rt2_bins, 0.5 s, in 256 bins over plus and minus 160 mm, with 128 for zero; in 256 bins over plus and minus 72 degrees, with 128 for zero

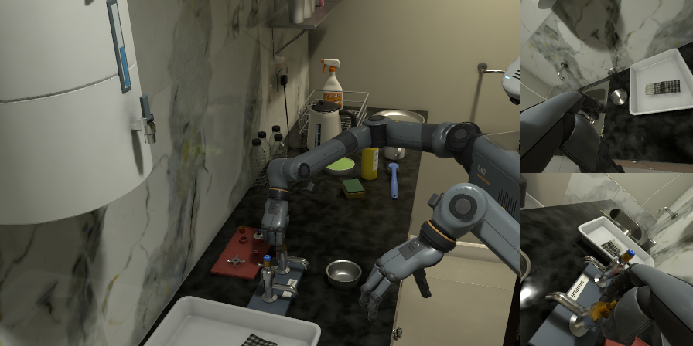R 629 -254 966, 0 -1 -100, 51 86 -1, 9, tips 15 28 123, 25 63 124, 6 44 69, -13 40 61. L 524 306 1208, 0 0 -100, -100 0 0, 96, tips 17 13 122, 29 -106 123, 6 -107 125, -18 -107 121. Base. Camera 891 1051 1895, -15 -88 -46, -98 19 -5

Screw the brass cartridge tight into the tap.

0 127 126 128 129 128 48 255 127 122 131 128 134 131 128 129 125 128 129 126 128 128 128 128 128 128 0 128 128 128 128 128 128 128 128 128 128 128 128 128 128 128
